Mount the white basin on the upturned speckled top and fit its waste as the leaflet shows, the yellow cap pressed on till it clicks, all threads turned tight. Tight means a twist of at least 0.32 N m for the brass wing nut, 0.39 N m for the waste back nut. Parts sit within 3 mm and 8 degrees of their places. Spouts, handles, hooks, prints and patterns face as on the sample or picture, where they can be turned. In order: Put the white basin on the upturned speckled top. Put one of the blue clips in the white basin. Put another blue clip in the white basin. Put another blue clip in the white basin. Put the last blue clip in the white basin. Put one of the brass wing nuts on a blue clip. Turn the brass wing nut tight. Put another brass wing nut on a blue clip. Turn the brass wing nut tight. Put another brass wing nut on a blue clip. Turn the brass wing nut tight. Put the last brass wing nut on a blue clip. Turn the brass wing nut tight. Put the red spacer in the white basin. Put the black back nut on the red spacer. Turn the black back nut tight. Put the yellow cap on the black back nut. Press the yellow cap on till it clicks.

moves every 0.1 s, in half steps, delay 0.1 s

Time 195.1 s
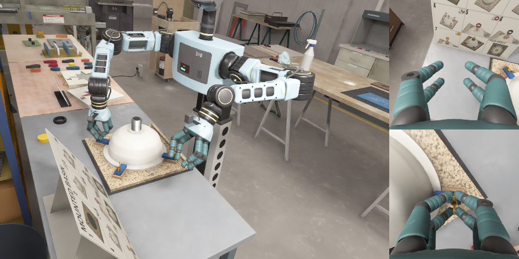C530 R422660499499600500401499516000t519492630i519507631m481508631r481493630e417580571 L507618413458579455427500569038t518527631i519473631m481473631r481527630e600569471

hold
hold
hold
R499500504494500501500t500503499i500493497m500494497r500506497
R499498504488500503500t501500500i500501500m500501500r500500501
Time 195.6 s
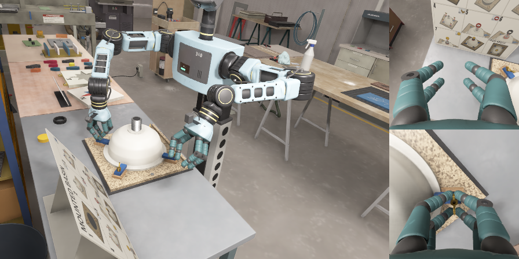C530 R422660498499600500402499521000t519492630i519507631m481508631r481493630e417580571 L507618413458579455427500569038t518527631i519473631m481473631r481527630e600569471

R499496506476500504500t500498500i500502500m500502500r500498500
R498494507465500507500t500496500i500504500m500504500r500496500
R494494508455500509500t499489500i500512500m500511500r500489500
R490492509451500510500t499477500i500521500m500520500r500477499e470488571
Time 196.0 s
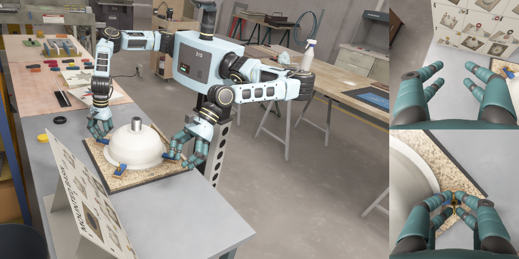C530 R421660499497599489402499521004t519489631i519509631m481510631r481490631e414578576 L507618413458579455427500569038t518527631i519473631m481473631r481527630e600569471

R487492507450498508500t500483500m500517500r500480500
R486492503450498508500t500490500r500488500
R488494486450498508500m500505500
R488496468454500507500i500502500
